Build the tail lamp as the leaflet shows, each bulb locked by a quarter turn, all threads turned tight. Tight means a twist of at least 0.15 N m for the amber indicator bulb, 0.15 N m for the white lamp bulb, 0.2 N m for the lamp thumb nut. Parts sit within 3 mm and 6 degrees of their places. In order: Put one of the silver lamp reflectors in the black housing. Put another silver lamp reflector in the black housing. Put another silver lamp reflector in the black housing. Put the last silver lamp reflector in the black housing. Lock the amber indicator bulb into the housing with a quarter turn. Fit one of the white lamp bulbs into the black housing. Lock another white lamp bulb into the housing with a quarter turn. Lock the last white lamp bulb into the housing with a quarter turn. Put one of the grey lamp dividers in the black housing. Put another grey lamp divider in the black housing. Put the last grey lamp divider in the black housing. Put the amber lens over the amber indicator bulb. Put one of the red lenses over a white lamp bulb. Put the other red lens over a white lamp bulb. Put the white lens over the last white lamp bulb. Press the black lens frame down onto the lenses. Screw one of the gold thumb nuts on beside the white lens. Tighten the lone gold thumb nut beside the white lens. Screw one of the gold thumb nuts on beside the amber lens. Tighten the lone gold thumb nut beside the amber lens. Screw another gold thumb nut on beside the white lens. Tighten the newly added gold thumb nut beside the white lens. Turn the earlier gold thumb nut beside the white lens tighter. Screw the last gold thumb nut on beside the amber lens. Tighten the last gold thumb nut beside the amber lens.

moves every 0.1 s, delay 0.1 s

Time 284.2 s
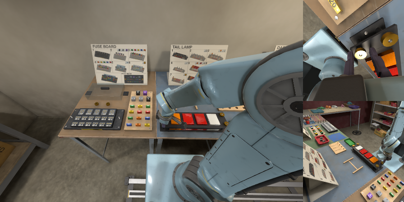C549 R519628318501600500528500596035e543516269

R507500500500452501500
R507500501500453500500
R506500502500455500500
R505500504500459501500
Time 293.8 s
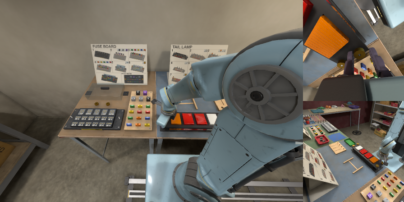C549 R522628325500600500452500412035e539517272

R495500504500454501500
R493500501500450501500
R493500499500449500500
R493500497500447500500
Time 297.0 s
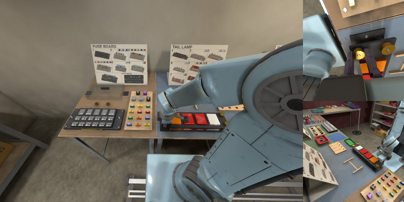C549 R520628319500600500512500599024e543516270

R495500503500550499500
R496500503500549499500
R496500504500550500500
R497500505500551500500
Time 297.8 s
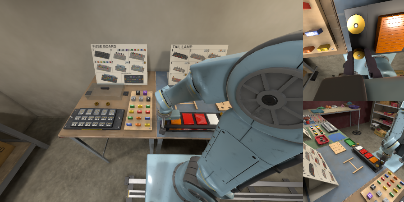C549 R517628322500600500600500495024e540516272

R502500505500554500500
R503500504500553500500
R503500504500554500500
R504500503500552500500
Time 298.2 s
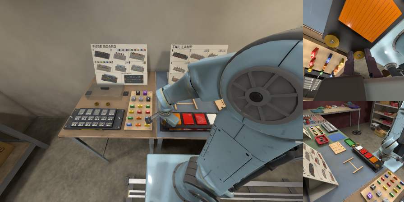C549 R518628324500600500563500423024e538517273

R504500502500551500500
R505500501500552500500
R505500500500551500500
R505500499499550499500
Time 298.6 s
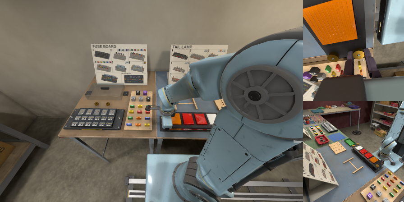C549 R521628325499600500490500400023e538517273

R504500499499543499500
R502500499500525500500
hold
hold
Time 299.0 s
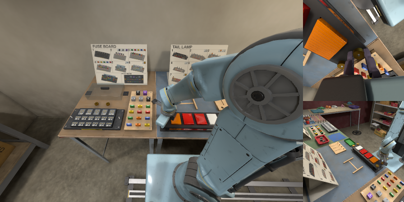C549 R522628325500600500444500417023e539517272

R500500502500495500512
R500500503500487500500
R498500504500472500500
R495500503500458501500
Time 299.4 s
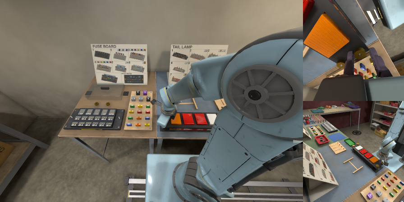C549 R522628325500600500457500410035e539517273

R493500502500451501500
R493500500500449500500
R493500498500447500500
R493500497500445500500
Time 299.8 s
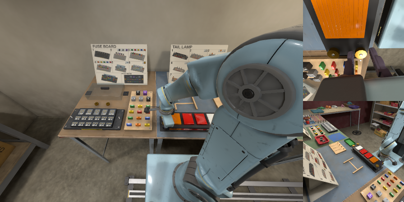C549 R519628326500600500529500404035e538517274

R494500496500445500500
R495500494500446500500
R496500493500445501500
R498500493500446501500
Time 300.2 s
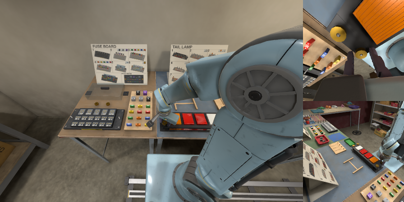C549 R517628324500600500590500457035e538517273

R499500493500447500500
R501500492500447500500
R502500493500447500500
R504500494500449500500
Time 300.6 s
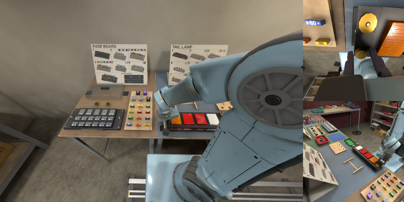C549 R516628321500600500593500536035e540516272

R505500494500450500500
R505500495500451501500
R506500497500452501500
R507500498500453500500
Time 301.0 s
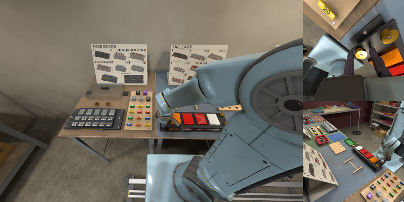C549 R518628318500600500543500590035e543516270

R507500499500453500500
R506500500500454501500
R506500501500455501500
R506499503500455500500
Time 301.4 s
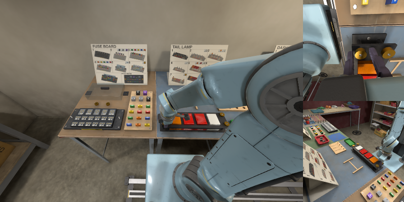C549 R521628318500600500474500597035e544516269

R505499504500458500500
R502500504500469500500
R500500503500482500479
R498500502500498500500
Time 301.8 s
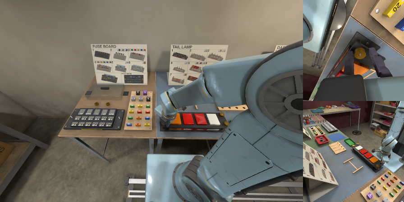C549 R523628320500600500428500570035e544516269

R498500500500514500500
R496501499500531500500
R495501499500543500500
R495501499500547500500
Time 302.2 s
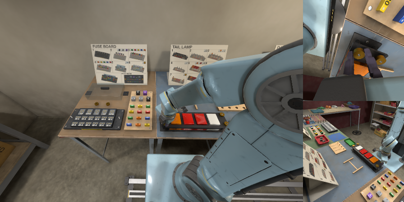C549 R522628319500600500451500587024e544516270

R495501500500548500500
R495501501500548500500
R495501501500549499500
R495501502500550499500
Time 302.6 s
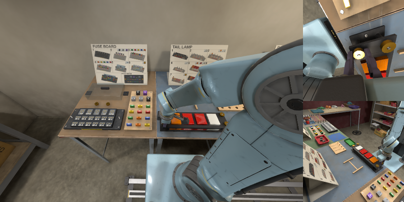C549 R520628319500600500521500598024e544516270

R495501503500550499500
R496501504500550500500
R497500505500550500500e493501502
R497500505500551499500
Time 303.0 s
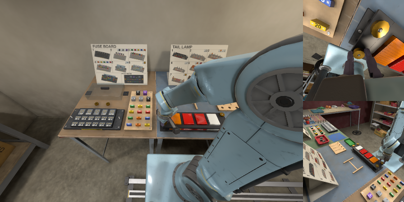C549 R518628320500600500581500559024e542516271

R498500506500559499500
R499501506500559499500
R500501506500555499500
R501500505500553500500
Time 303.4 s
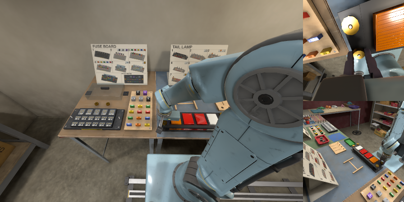C549 R517628323500600500599500483024e539516272

R502500505500554500500
R503500504500554500500
R504500503500553499500
R504500502500551499500
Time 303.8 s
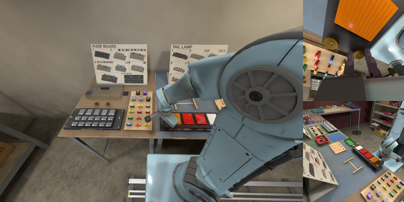C549 R519628324500600500555500417024e538517273

R505500501500551500500
R505500500500552500500
R505500499500551500500
R504500499500549500500
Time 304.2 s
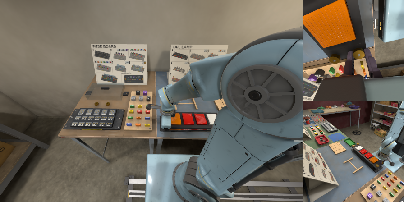C549 R521628325500600500481500402024e538517273

R502500499500534500500
R501500499500514500500
R500500500
hold
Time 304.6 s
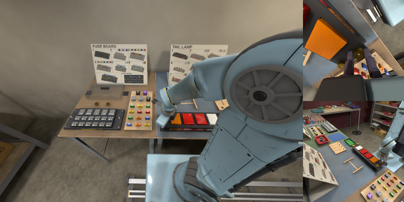C549 R522628325500600500444500417024e539517272

R499500500500500500511
R500500501500497500500
R500500502500491500500e494500501
R498500503500477501500
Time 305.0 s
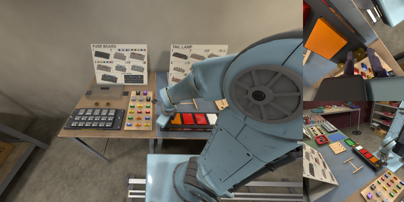C549 R522628325500600500447500415035e539517272

R495500504500461501500
R495500503500453500500
R493500501500450500500
R493500499500448500500
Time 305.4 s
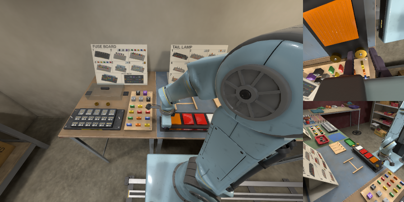C549 R520628326500600500503500400035e537517273

R493501498500446500500
R494500496500445500500
R495500494500445500500
R496500493500445501500
